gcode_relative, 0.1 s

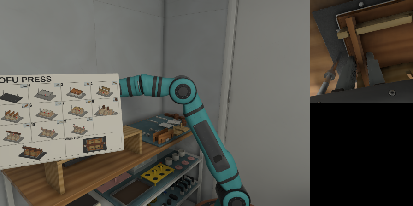R 640 582 81, 0 0 -100, 15 -99 0, 20. Base. Camera -341 890 489, 73 -65 -22, -66 -75 1

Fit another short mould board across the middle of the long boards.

G91 G1 X0.5 Y-2.8 Z17.8 A-0.1 B0.1 C-1.0 S19.8
